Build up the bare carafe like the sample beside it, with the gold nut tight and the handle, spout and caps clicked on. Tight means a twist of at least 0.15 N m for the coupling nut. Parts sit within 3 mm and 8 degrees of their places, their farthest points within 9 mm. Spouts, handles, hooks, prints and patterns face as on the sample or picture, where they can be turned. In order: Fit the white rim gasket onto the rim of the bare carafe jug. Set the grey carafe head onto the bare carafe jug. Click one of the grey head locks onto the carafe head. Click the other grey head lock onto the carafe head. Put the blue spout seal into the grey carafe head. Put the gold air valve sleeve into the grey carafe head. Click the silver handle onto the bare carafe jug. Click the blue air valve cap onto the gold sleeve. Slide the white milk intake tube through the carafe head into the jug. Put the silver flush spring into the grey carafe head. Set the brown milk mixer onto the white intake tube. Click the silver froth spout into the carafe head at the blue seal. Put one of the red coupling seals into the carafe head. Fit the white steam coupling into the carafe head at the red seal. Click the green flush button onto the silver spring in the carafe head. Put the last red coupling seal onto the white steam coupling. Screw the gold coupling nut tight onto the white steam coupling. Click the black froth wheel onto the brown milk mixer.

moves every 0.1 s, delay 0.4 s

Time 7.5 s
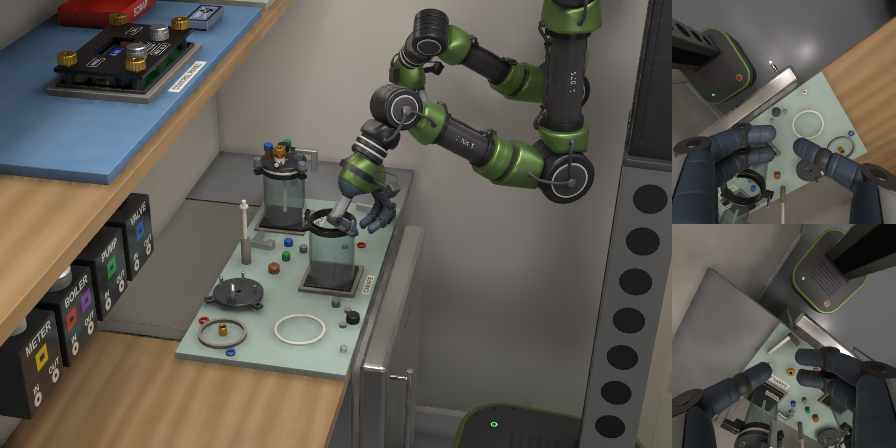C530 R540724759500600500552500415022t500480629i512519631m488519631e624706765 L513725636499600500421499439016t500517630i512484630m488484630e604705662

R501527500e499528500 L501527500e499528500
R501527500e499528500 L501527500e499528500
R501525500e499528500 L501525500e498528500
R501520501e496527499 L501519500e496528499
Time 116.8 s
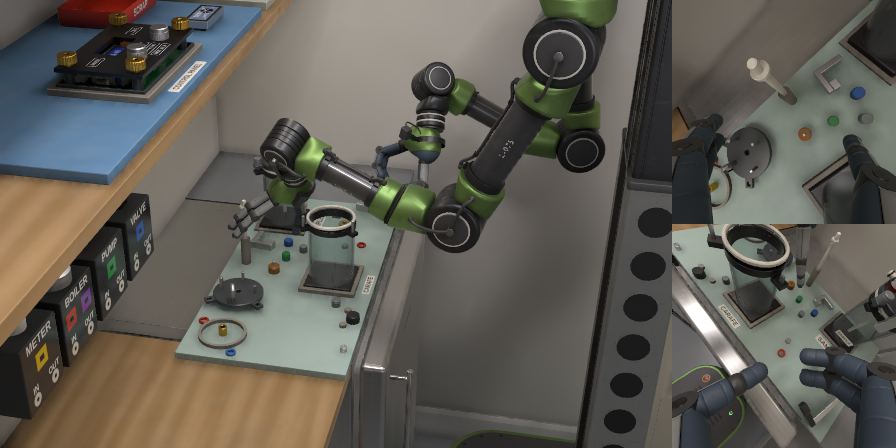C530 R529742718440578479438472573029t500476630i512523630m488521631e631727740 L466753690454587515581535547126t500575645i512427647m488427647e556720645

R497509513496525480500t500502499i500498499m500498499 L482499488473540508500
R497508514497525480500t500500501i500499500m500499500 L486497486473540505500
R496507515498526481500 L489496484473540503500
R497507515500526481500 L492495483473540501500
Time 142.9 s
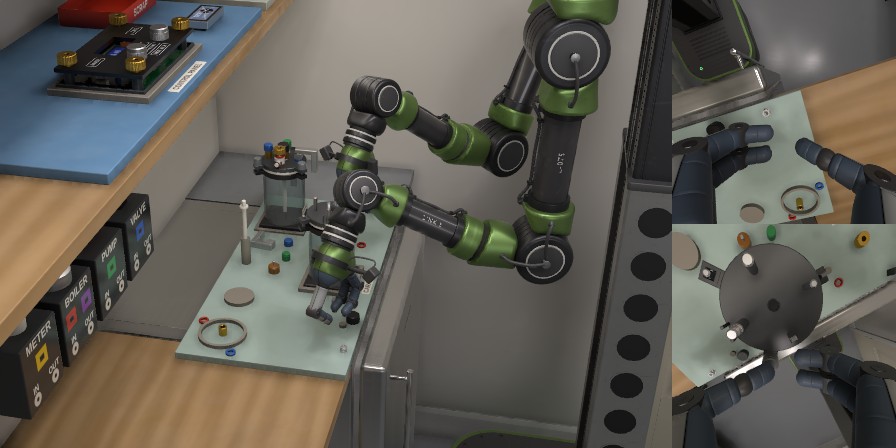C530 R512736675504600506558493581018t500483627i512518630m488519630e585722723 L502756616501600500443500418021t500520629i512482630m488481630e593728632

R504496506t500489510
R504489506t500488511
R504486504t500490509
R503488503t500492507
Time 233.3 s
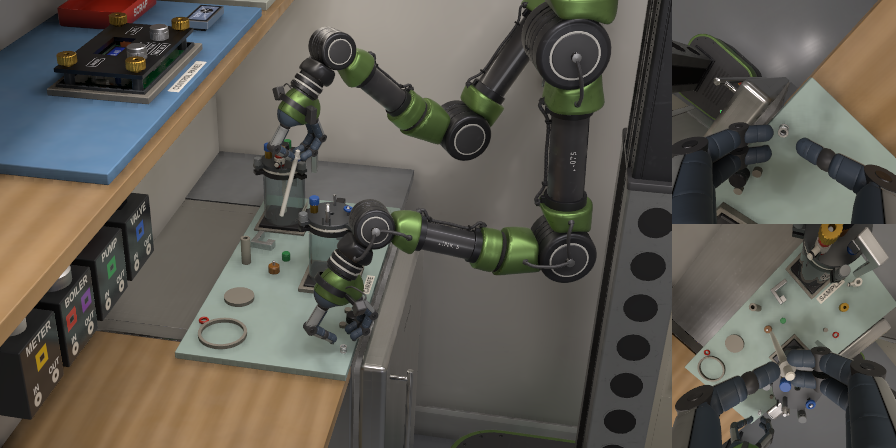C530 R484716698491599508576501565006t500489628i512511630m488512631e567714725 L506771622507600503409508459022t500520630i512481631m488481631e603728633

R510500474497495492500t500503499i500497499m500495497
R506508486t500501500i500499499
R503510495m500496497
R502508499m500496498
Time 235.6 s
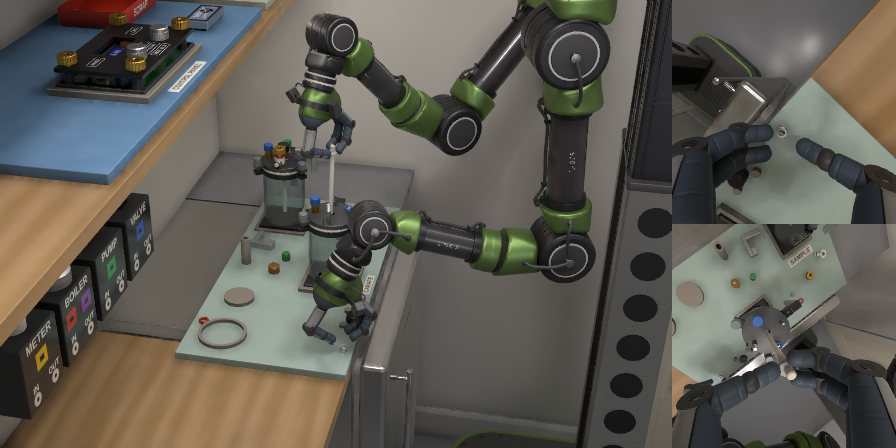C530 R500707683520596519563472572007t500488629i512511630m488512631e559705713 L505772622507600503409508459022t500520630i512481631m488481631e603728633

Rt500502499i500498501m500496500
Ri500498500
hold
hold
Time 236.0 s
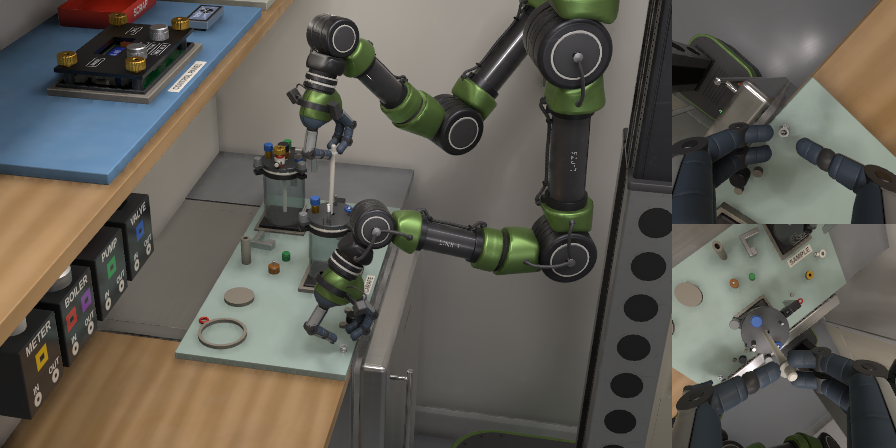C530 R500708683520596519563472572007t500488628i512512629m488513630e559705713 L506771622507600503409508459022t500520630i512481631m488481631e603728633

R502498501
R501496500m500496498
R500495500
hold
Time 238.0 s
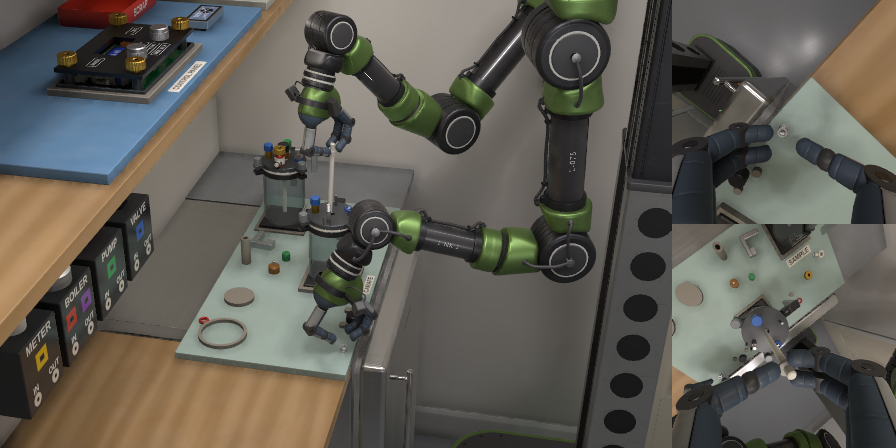C530 R500707683522596519564471572007t500488629i512511630m488512631e558704713 L505771622507600503409508459022t500520630i512481631m488481631e603728633

R502508501
R501507501
hold
hold
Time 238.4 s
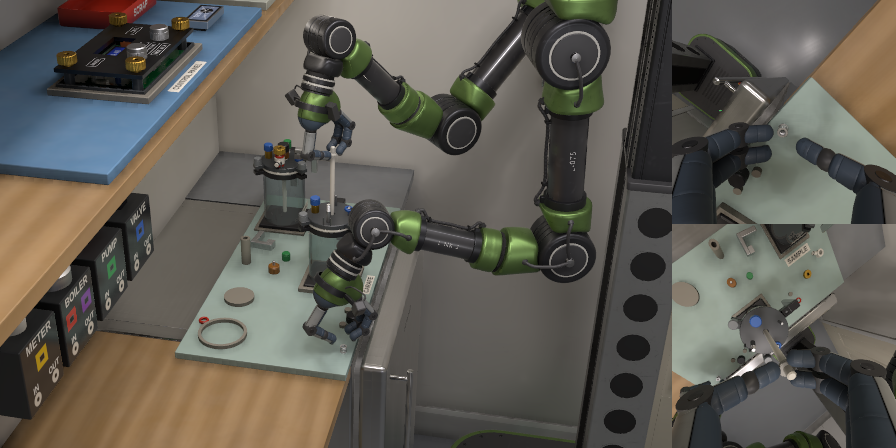C530 R500708683522595520563470571007t500488629i512511630m488512631e559704713 L505771622507600503409508459022t500520630i512481631m488481631e603728633

R502502502
hold
hold
R502510501
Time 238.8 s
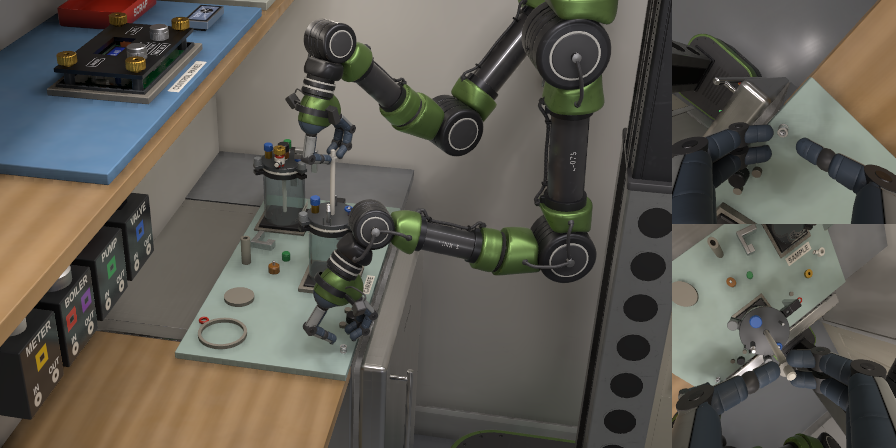C530 R500710682522595520563470571007t500488629i512511629m488512630e560705713 L505771622507600503409508459022t500520630i512481631m488481631e603728633

R502518501
R502528501
R502533501
R502537501
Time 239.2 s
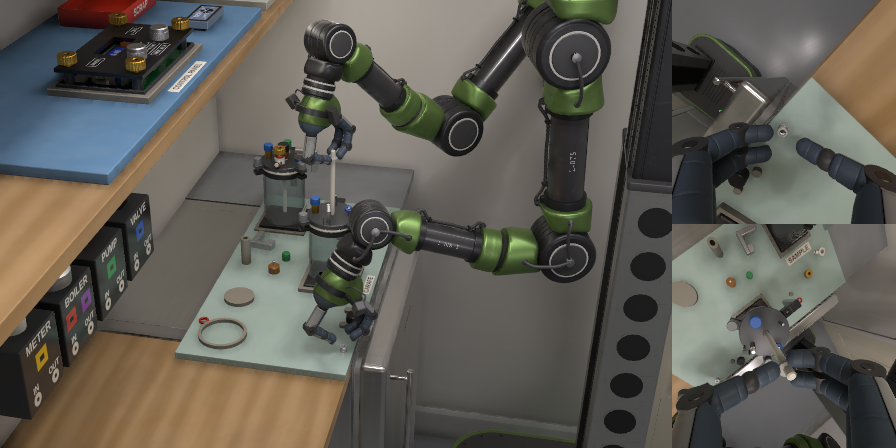C530 R500710683522595520563470571007t500488629i512511629m488512630e560705714 L505771622507600503409508459022t500520630i512481631m488481631e603728633

R501538501
R502538502
R501537502
R502534502
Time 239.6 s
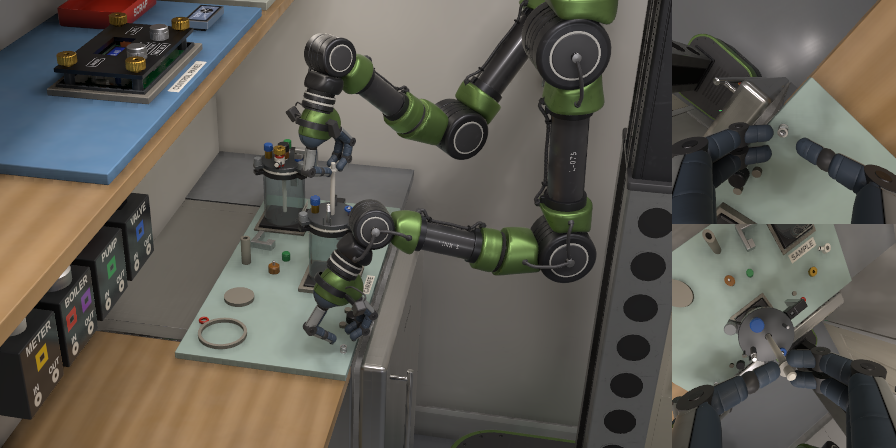C530 R500718683522595520563470571007t500488629i512511629m488512630e563708715 L505771622507600503409508459022t500520630i512481631m488481631e603728633

R502529501
R502520501
R502512501
hold
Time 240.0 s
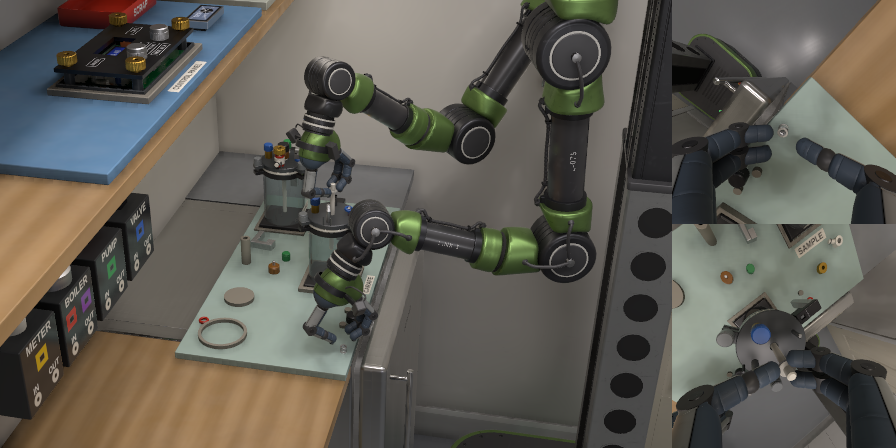C530 R500728683522595520563470571007t500488629i512511629m488512630e567711717 L505771622507600503409508459022t500520630i512481631m488481631e603728633

hold
hold
hold
L501507501
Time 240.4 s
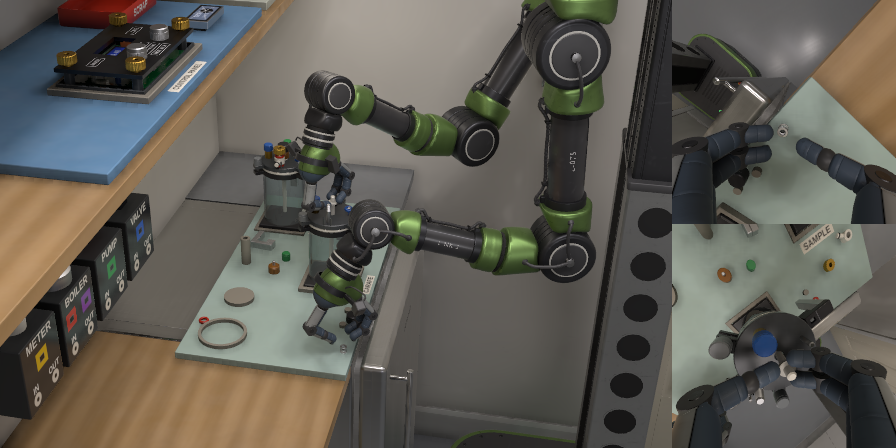C530 R500735683522595520563470571007t500488629i512511629m488512630e569713718 L505771622507600503409508459022t500520630i512481631m488481631e603728633

L500514501
L500519501
L501518500
L501512500
hold
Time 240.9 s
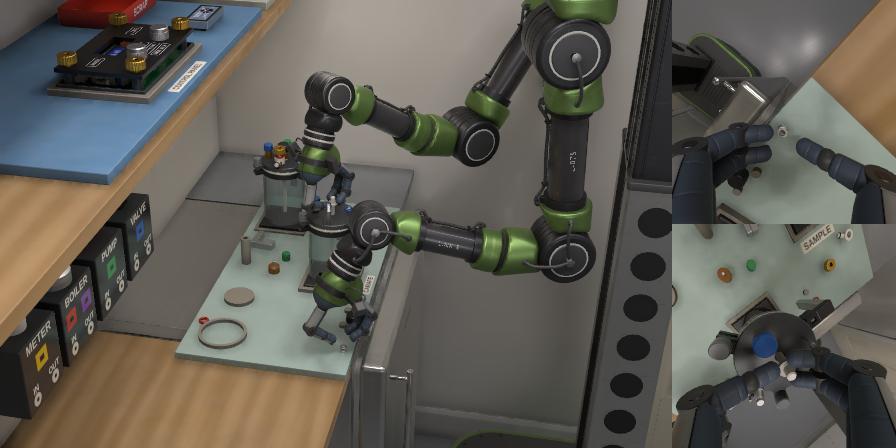C530 R500735683522595520563470571007t500488629i512511629m488512630e569713718 L505772622507600503409508459022t500520630i512481631m488481631e603728633

hold
hold
hold
hold
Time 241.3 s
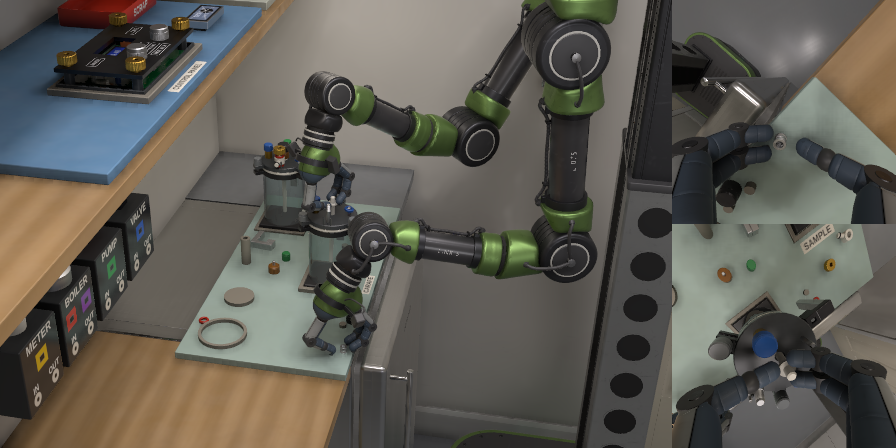C530 R500735683522595520563470571007t500488629i512511629m488512630e569713718 L505778622507600503409508459022t500520630i512481631m488481631e603728633

R501499501
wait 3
Rt500501500i500499500m500497499 Lt500495501i500505500m500505500
Rt500501500m500499500 Lt500495500
Rt500499500i500501500m500501500 Lt500495500i500505500m500505500
Rt500497500i500503500m500503500 Lt500495500i500505500m500505500
Rt500496500i500504500m500504500 Lt500495500i500505500m500505500
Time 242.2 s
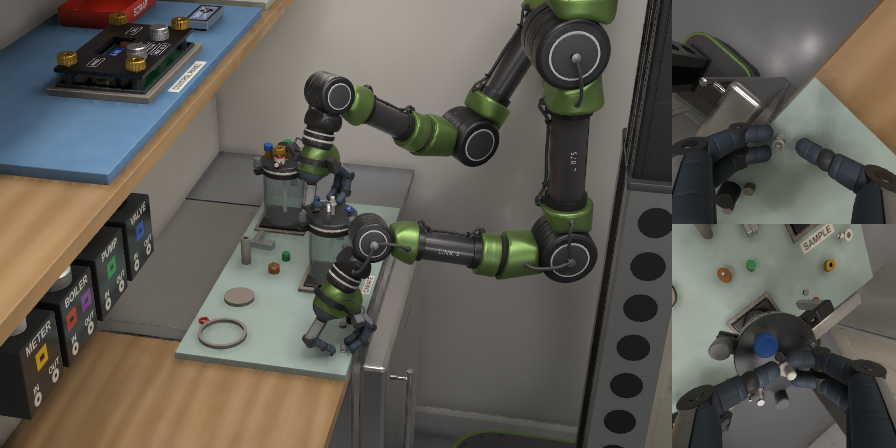C530 R500735683522595520563470571007t500488629i512511630m488512631e569713718 L505778622507600503409508459021t500520629i512482631m488481631e603728633

Rt500492500i500507500m500507500 Lt500495500i500505500m500505500
Rt500491500i500509501m500509500 Lt500495500i500505500m500506500
Rm500506500 Lt500499500i500505500m500506500
Lt500499499i500501499m500501499
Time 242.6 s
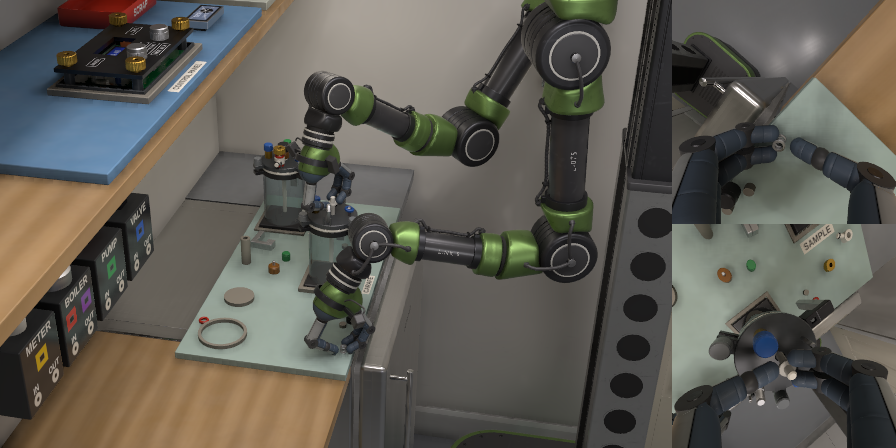C530 R500735683522595520563470571010t500486629i512513630m488514631e569713718 L505778622507600503409508459009t500514629i512488631m488487631e603728633

L501500501t500497497i500501498m500502497
L501497501t500496497i500501498m500502497
R502499501 L501489501t500495498i500502499m500504498
L500478505500501500500
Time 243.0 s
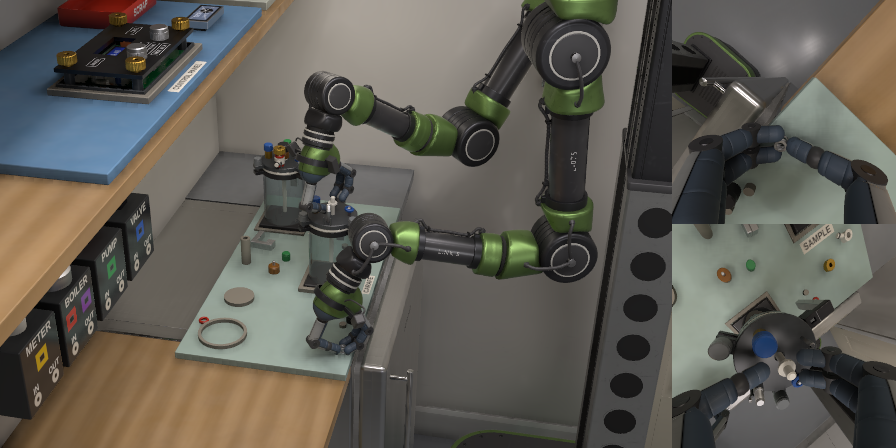C530 R500735683522595520563470571026t500478629i512520630m488521631e569713718 L505778622507600503409508459002t500510630i512492631m488491632e603728633

L499466513500503500500t500497499
R502496501 L499458525500505500500m500504498
R501489501 L499453536500508500500
R501481502 L500452545500509500500
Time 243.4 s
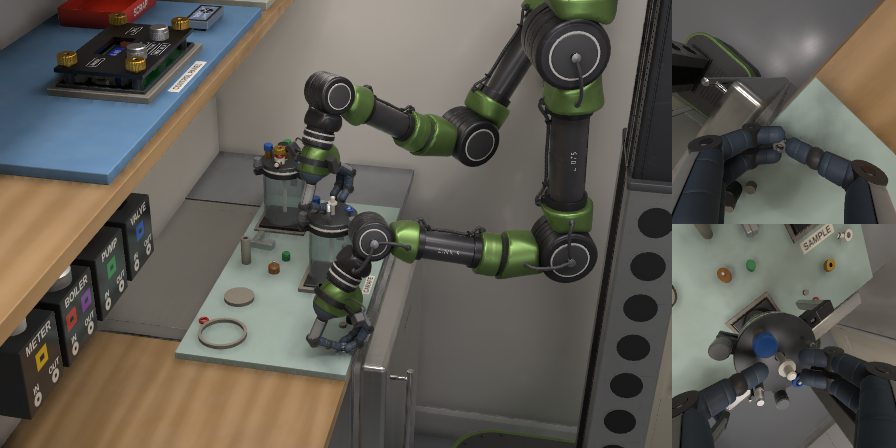C530 R500735683522595520563470571029t500476629i512522631m488522631e569713718 L505777622507600503409508459001t500509628i512492630m488491631e603728633

R500477504 L502451549500511501500
R499477512499500501500 L503451551500511501500
R497480527498499502500 L505451551500511501500
R495484544497499503500 L505451551500511500500
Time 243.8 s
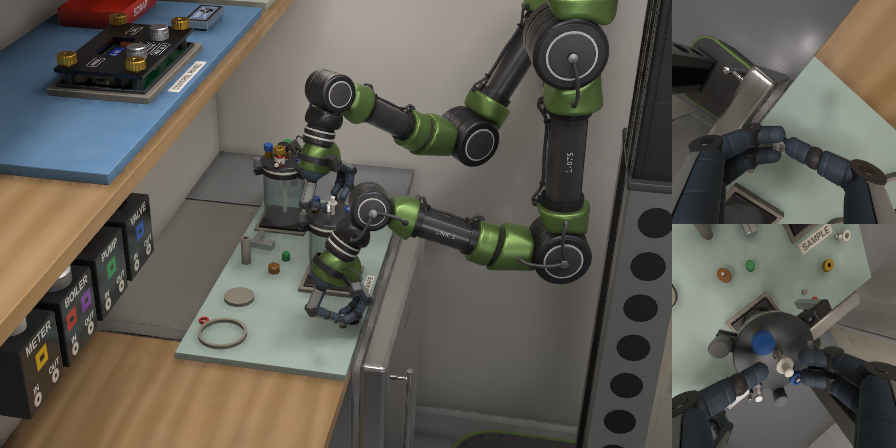C530 R500733683522595520563470571029t500476629i512522631m488522631e569713718 L504764630507600503407508465000t500509629i512493630m488491631e601728632

R494489559495499504500 L506452552501512500500
R493493568495499505500 L505453554501512500500
R492497572494499506500 L503457556501513500500
R490499573494499507500 L500462558500513500500
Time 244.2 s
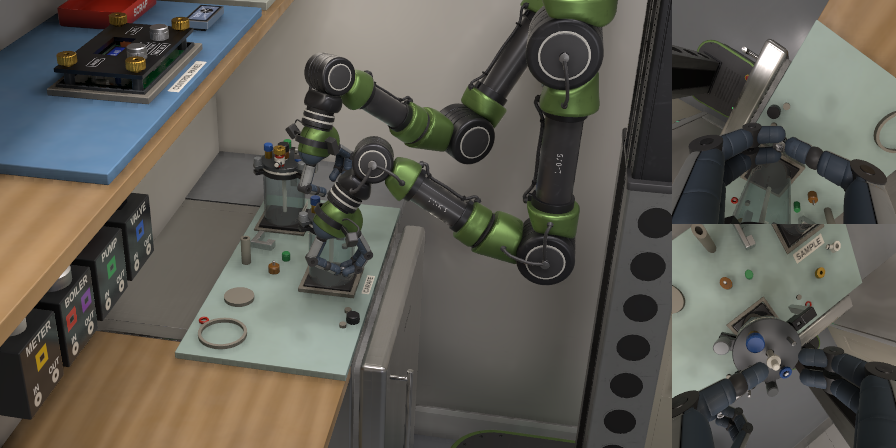C530 R499726687521596519563472572029t500476629i512522631m488522631e567712718 L505748646506600501403506476000t500509629i512493630m488491631e596729632

R486498572493500508500 L496469561500513499500
R482495569493501509500 L493477562500513499500
R477491564493501509500 L491486558500512499500
R475488557494501508500 L491495550500510499500m500505497
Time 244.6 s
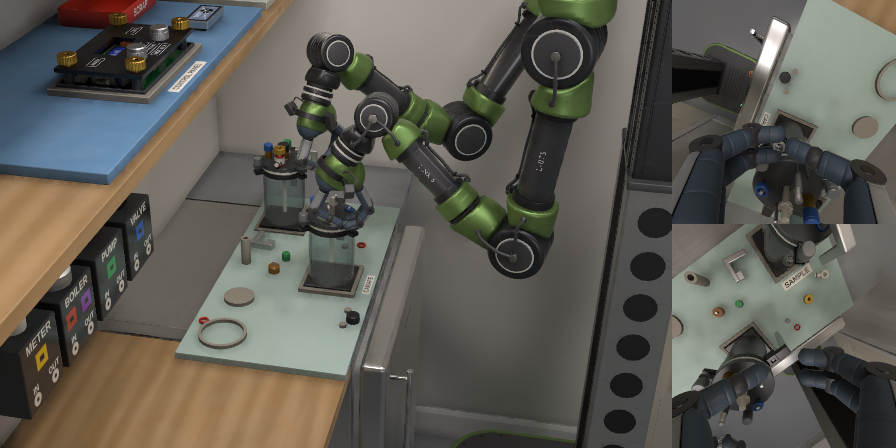C530 R496724708515598513564480574029t500476629i512522631m488522631e568715728 L506733663506600501401506490000t500509629i512493630m488491631e585728636

R476488547495501507500 L492503538501508499500
R481490536496501505500 L495508526501505499500
R487494523 L498511514
R493497512499500502500 L500511506
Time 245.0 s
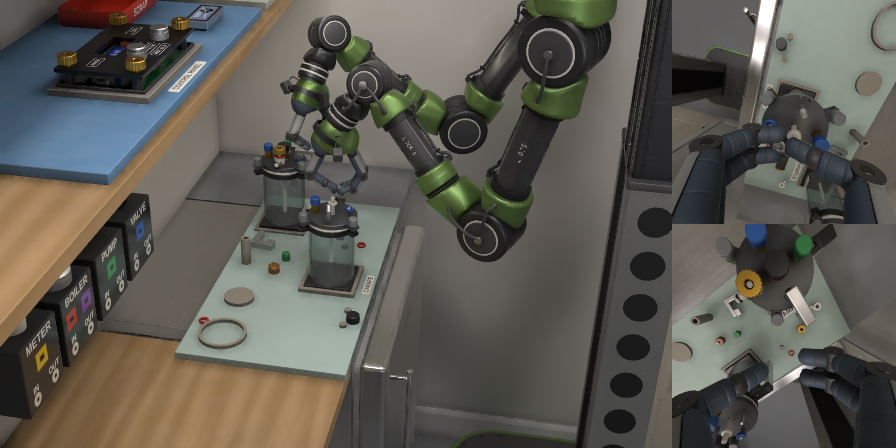C530 R490723728507600506565491575029t500476629i512522631m488522631e569716739 L503727680507600499400507502000t500509629i512493630m488491631e573725645

R497500505 L501509501
R499501502500500501500 L501506499
hold
hold
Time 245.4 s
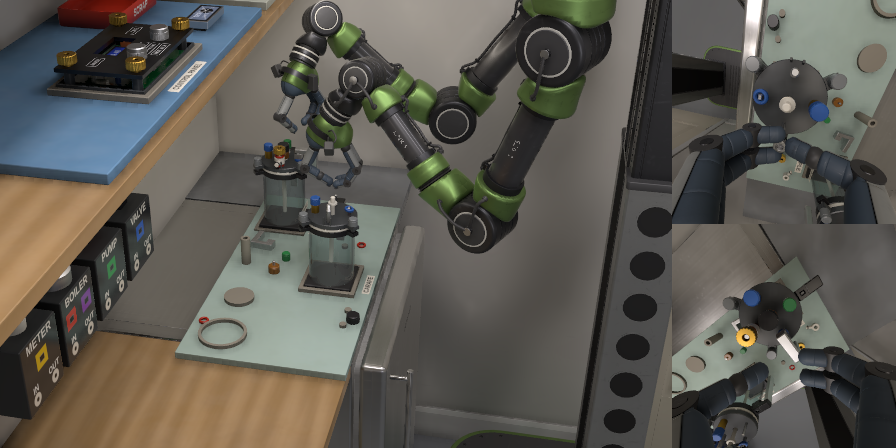C530 R483720742501600500567499575029t500476629i512522631m488522631e565714746 L501729691508600499401508510000t500509629i512493630m488491631e570724650

hold
hold
hold
hold
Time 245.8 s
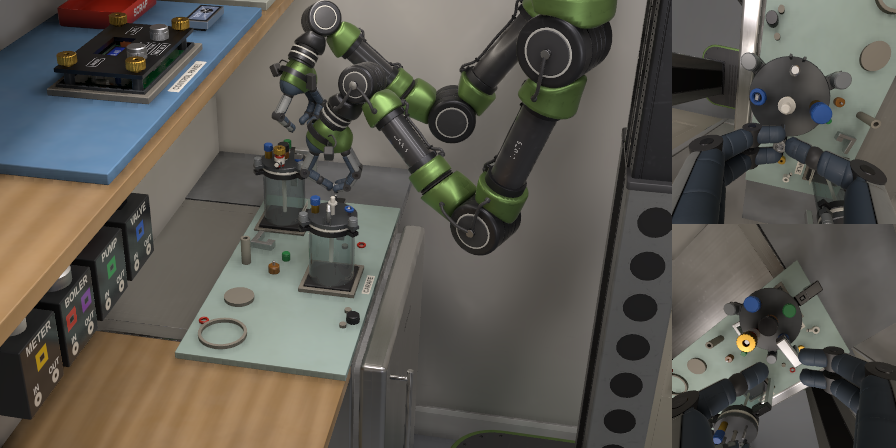C530 R482721743500600500566500575029t500476629i512522631m488522631e565713747 L501731691508600499401508510000t500509629i512493630m488491631e571724649

hold
L501500500
hold
R501499499
R501499498
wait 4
L501501499
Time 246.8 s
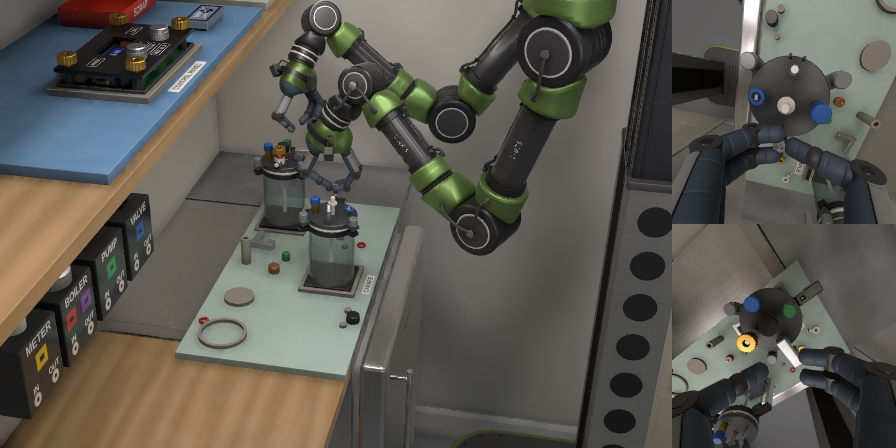C530 R482721743500600500567500575029t500476629i512522631m488522631e565713747 L501731691508600499401508510000t500509629i512493630m488491631e571724649

L501504499500500499500
L501506499
L501507499
L501507499
L501507499
L501507500
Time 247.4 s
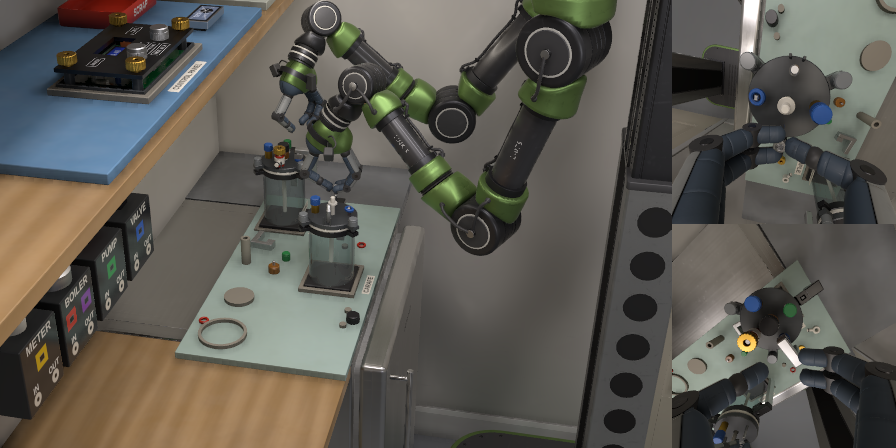C530 R482721742500600500567500575029t500476629i512522631m488522631e565713747 L501732691508600499401508510000t500509629i512493630m488491631e571724649

L501507500
L501507500
L501507500
L501507500
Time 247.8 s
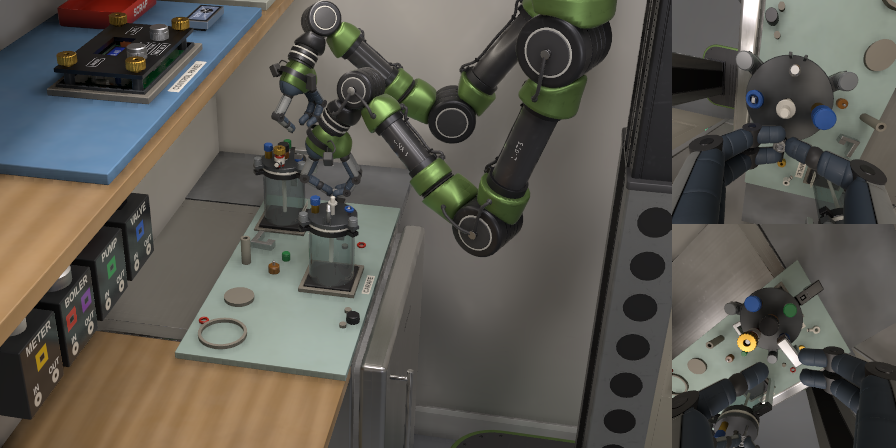C530 R482721742500600500567500575029t500476629i512522631m488522631e565713747 L501734691509600499401509510000t500509629i512493630m488491631e572725648

L501507500
L501507499
L501507499
L501506499
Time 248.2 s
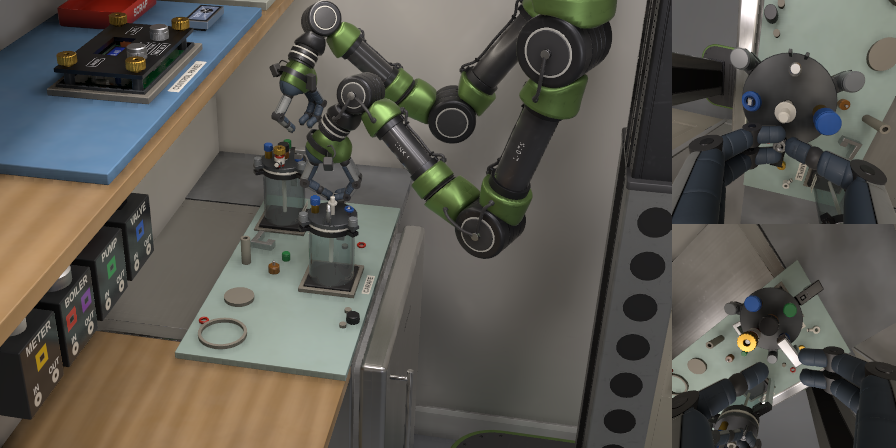C530 R482721742500600500567500575029t500476629i512522631m488522631e565713747 L501737691509600499401509510000t500509629i512493630m488491631e573725647

hold
L501502500
hold
hold
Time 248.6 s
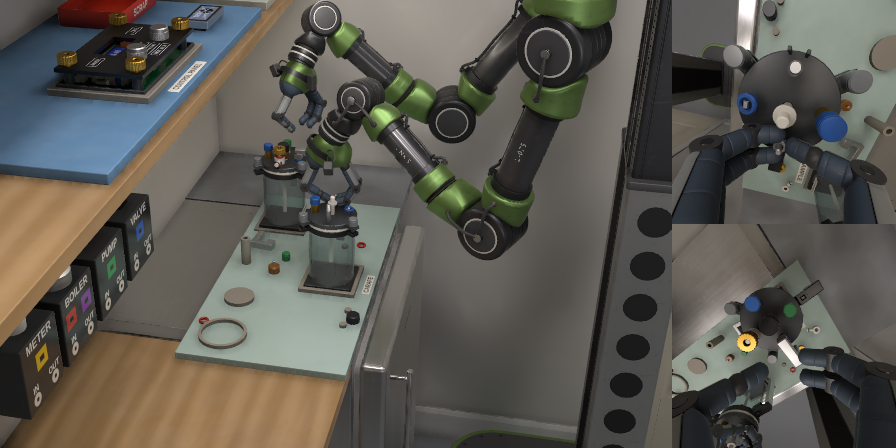C530 R482721742500600500567500575029t500476629i512522631m488522631e565713747 L501739691509600499401509510000t500509629i512493630m488491631e574725646

R502498496500499500500 L501500499t500499500i500501500m500503498
R503498491501496500500 L501499499t500500501i500501500m500501500
R504502479501491500500 Lt500502500i500499500m500499500
R504508467502486500500 L501497500t500503500i500497500m500497500
R502516457503482500500 L501490500t500504500i500495500m500496500
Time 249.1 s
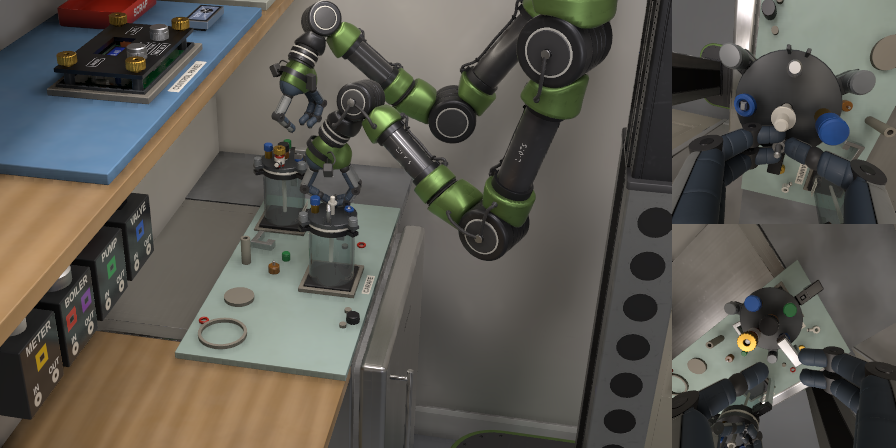C530 R482721742500600500567500575029t500476629i512522631m488522631e565713747 L501740691509600499401509510000t500509628i512493630m488491630e574726646

R499522452503478500500 L501480499t500508500i500491500m500493500
R495527452503476500500 L498470494500498500500t500511501i500485500m500487500
R492530454503476500500 L495465487500494500500i500488500m500490500
R488533457503476500500 L489468474499488501500i500493500m500494500
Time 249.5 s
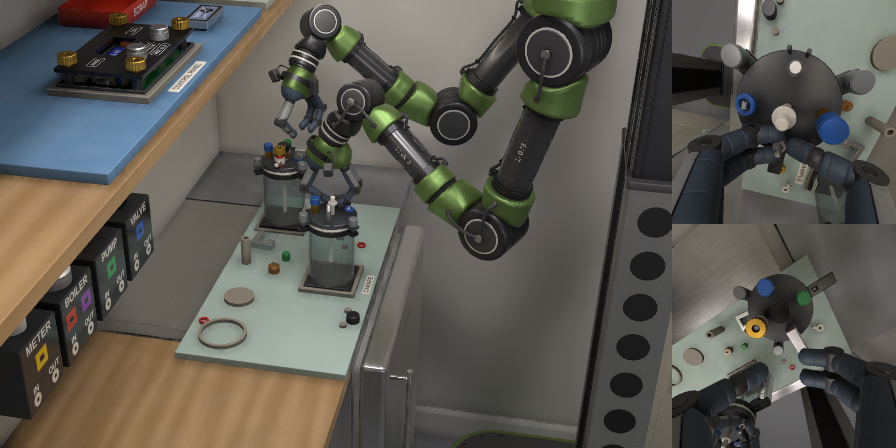C530 R483722736500600501559499581029t500476629i512522631m488522631e565714745 L501739691509600499401509510004t500511628i512491630m488489631e574726646

R486535460503476500500 L483476461499483502500t500503500i500499500m500499500
R484536462503475500500 L477488450498479503500
R484537463503475500500 L474498442498477503500
R484539464503475500500 L472506438498476503500
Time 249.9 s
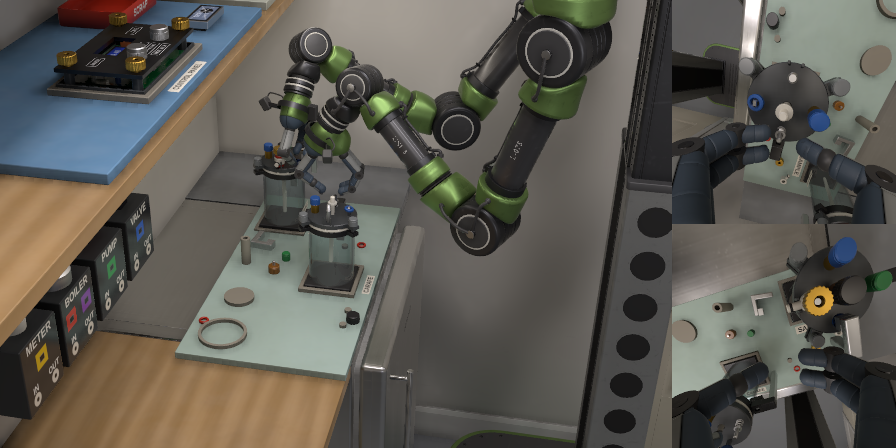C530 R481731721500600505536495593029t500476629i512522631m488522631e565714739 L500730689509600500401509506026t500521629i512478630m488478631e571724648

R485540465503475499500 L472512437499476502500
R487541465503476499500 L472516437499477503500
R490542465503477499500 L473519437499477503500
R494541468503480500500 L474520438499477503500
